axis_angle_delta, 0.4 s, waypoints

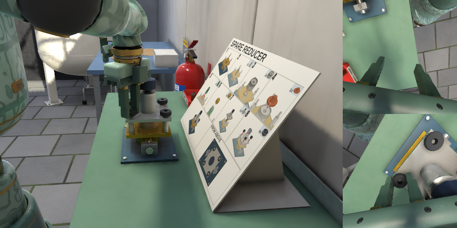R 404 -32 975, 0 -1 -100, 64 77 0, 26. L 359 223 1049, 1 0 -100, -90 44 -1, 60. Base. Camera 420 -661 1225, 12 92 -38, 99 -13 2

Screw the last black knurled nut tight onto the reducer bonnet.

right position: 0.0 -0.1 -0.2; rotation: -0.01 0.00 -1.00 54.2; gripper: 0.0
left position: 0.0 -0.1 0.0
base: 0.0 0.0 0.0
